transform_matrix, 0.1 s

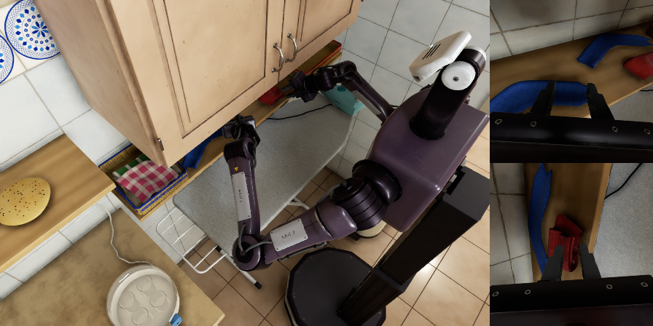R 587 -189 1185, 72 4 -70, -68 -18 -71, 24. L 618 94 1229, 75 -43 -50, -50 -87 0, 44. Base. Camera -4 674 2140, 41 -42 -81, -73 -68 -2
right matrix: 0.153 -0.681 0.716 0.587 -0.983 -0.179 0.040 -0.189 0.101 -0.710 -0.697 1.185; gripper: 0.024
left matrix: 0.431 -0.499 0.751 0.618 -0.250 -0.866 -0.432 0.094 0.867 -0.001 -0.498 1.229; gripper: 0.044
base: 0.000 0.000 0.000

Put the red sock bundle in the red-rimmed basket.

right matrix: 0.157 -0.676 0.720 0.587 -0.982 -0.187 0.038 -0.189 0.109 -0.713 -0.693 1.185
left matrix: 0.431 -0.499 0.751 0.618 -0.250 -0.866 -0.432 0.093 0.867 -0.002 -0.499 1.229
